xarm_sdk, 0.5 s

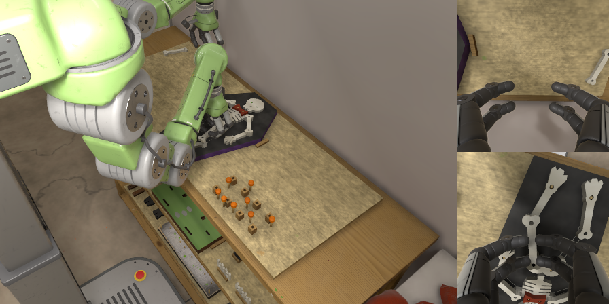R 451 67 54, -1 0 -100, -26 97 0, 7, tips 18 -12 130, 18 11 130, -18 12 130, -18 -11 130. L 650 383 102, 0 0 -100, 1 100 0, 55, tips 19 35 136, 18 -36 135, -18 -36 136, -18 35 136. Base. Camera -51 -669 893, 42 55 -72, 80 -60 2
right.set_servo_cartesian([451.1, 66.9, 54.1, -179.9, -0.3, -164.9])
right.set_gripper_position(47)
right.move_thumb(18.4, -12.0, 129.6)
right.move_index(18.4, 11.0, 130.0)
right.move_middle(-18.4, 11.7, 130.0)
right.move_ring(-18.4, -11.5, 130.2)
left.set_servo_cartesian([650.3, 383.5, 101.7, -179.9, 0.2, 179.3])
left.set_gripper_position(372)
left.move_thumb(18.5, 35.3, 135.8)
left.move_index(18.4, -35.8, 135.5)
left.move_middle(-18.4, -36.1, 135.7)
left.move_ring(-18.4, 35.2, 135.5)
base.move(0.0, 0.0, 0.0)

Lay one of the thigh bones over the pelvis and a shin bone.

right.set_servo_cartesian([451.6, 67.2, 48.9, -180.0, -0.3, -164.8])
right.set_gripper_position(0)
right.move_thumb(18.4, -8.3, 127.5)
right.move_index(18.4, 4.8, 126.9)
right.move_middle(-18.4, 4.7, 126.0)
right.move_ring(-18.4, -3.6, 126.2)
left.set_servo_cartesian([650.3, 383.6, 101.8, -180.0, 0.2, 179.3])
left.set_gripper_position(374)
left.move_index(18.4, -36.1, 135.5)
left.move_middle(-18.4, -36.0, 135.8)
left.move_ring(-18.4, 34.7, 134.8)
base.move(0.1, 0.0, 0.0)
